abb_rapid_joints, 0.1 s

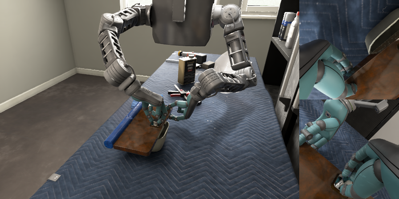R joints 88 7 -114 46 -27 57 96, 621 44 106, -1 13 -99, -15 98 13, 14, tips 16 32 125, 24 61 125, 6 61 126, -10 43 56. L joints 25 22 -25 96 65 -94 116, 498 63 79, -13 -95 -29, -4 -29 96, 15, tips 15 -36 123, 24 -66 125, 7 -66 126, -10 -42 56. Torso joints 286. Camera 1249 249 530, -84 -30 -46, -34 94 -1
T_ROB_R: MoveAbsJ [87.9,6.8,-113.6,45.6,-27.3,57.0,96.3], vmax, fine, tool0;
T_ROB_R: g_MoveTo 14.1;
T_ROB_R: Set_thumb [15.6,32.2,124.5];
T_ROB_R: Set_index [23.8,61.1,125.3];
T_ROB_R: Set_middle [5.9,61.5,125.6];
T_ROB_R: Set_ring [-10.0,43.2,55.5];
T_ROB_L: MoveAbsJ [24.6,22.5,-25.0,96.4,65.0,-94.4,116.3], vmax, fine, tool0;
T_ROB_L: g_MoveTo 14.8;
T_ROB_L: Set_thumb [15.3,-35.9,123.2];
T_ROB_L: Set_index [24.0,-65.8,125.5];
T_ROB_L: Set_middle [6.8,-65.7,125.6];
T_ROB_L: Set_ring [-9.8,-42.4,55.7];
Set_torso [285.5];

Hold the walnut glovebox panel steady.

T_ROB_R: MoveAbsJ [86.7,6.5,-113.8,45.0,-27.6,56.6,95.6], vmax, fine, tool0;
T_ROB_R: g_MoveTo 0.0;
T_ROB_R: Set_thumb [16.6,49.5,118.8];
T_ROB_R: Set_index [22.0,51.4,122.1];
T_ROB_R: Set_middle [5.8,53.1,122.3];
T_ROB_R: Set_ring [-9.9,42.8,55.9];
T_ROB_L: MoveAbsJ [24.6,22.5,-25.0,96.6,65.1,-94.4,116.4], vmax, fine, tool0;
T_ROB_L: g_MoveTo 0.0;
T_ROB_L: Set_thumb [16.2,-49.3,118.3];
T_ROB_L: Set_index [22.7,-57.3,122.6];
T_ROB_L: Set_middle [5.6,-57.2,121.7];
T_ROB_L: Set_ring [-9.8,-42.5,55.6];
